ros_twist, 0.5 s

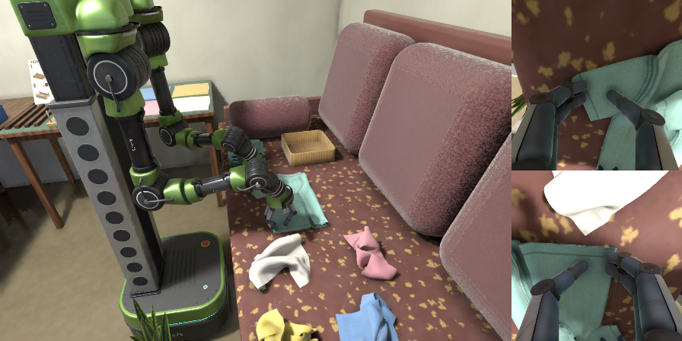R 475 -275 720, 0 0 -100, -99 -15 0, 22, tips 0 -20 145, 12 19 147, -12 18 147. L 421 -42 719, 0 0 -100, 100 1 0, 27, tips 0 22 145, 12 -22 147, -12 -22 147. Base. Camera 322 -1043 1454, 9 83 -55, 99 -14 -5

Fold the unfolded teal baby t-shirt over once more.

right_twist: {linear: {x: 0.004, y: 0.000, z: -0.004}, angular: {x: 0.00, y: 0.00, z: 0.00}}
right_gripper: {position: 0.012}
right_thumb: {thumb_x: 0.000, thumb_y: 0.010, thumb_z: 0.000}
right_index: {index_x: 0.000, index_y: -0.011, index_z: -0.001}
right_middle: {middle_x: 0.000, middle_y: -0.011, middle_z: -0.001}
left_twist: {linear: {x: 0.004, y: -0.001, z: -0.003}, angular: {x: 0.00, y: 0.00, z: 0.00}}
left_gripper: {position: 0.019}
left_thumb: {thumb_x: 0.000, thumb_y: -0.008, thumb_z: 0.000}
left_index: {index_x: 0.000, index_y: 0.012, index_z: -0.001}
left_middle: {middle_x: 0.000, middle_y: 0.010, middle_z: -0.001}
cmd_vel: {linear: {x: 0.000, y: 0.000}, angular: {z: 0.000}}
